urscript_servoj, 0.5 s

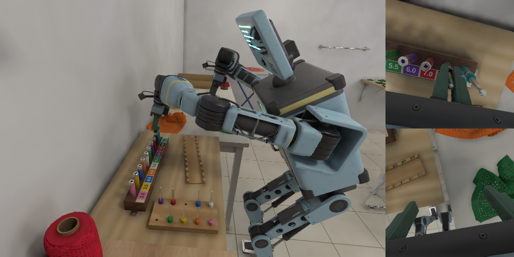R joints 133 59 -66 132 -77 106 -106, 396 -250 227, 26 0 -97, 0 -100 0, 110. L joints 132 1 -94 57 -92 85 -123, 653 -8 134, 26 1 -97, 1 -100 -1, 7. Torso joints 347. Base. Camera 429 841 567, 5 -89 -45, -100 -8 4
servoj([2.3228, 1.0315, -1.1585, 2.3021, -1.3461, 1.8578, -1.8470]) # right
rq_move(0) # right
servoj([2.2996, 0.0135, -1.6443, 0.9890, -1.5999, 1.4758, -2.1549]) # left
rq_move(239) # left
set_torso([0.347])
set_base([0.000, 0.000, 0.0000])

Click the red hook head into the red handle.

servoj([2.2893, 0.0080, -1.6508, 0.9819, -1.6038, 1.4735, -2.1574]) # left
rq_move(207) # left
